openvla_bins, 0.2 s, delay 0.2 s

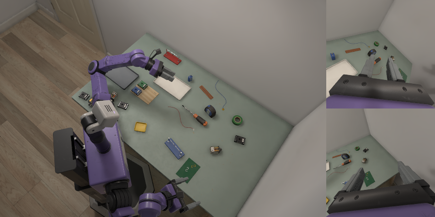R 111 341 1018, 76 -2 65, 41 79 -46, 94. L 48 -175 1358, 87 44 23, -14 66 -74, 36. Base. Camera 1415, 1 -46 -89

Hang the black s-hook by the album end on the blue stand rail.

128 128 128 128 128 128 255 125 110 160 135 108 111 76 128 128 128
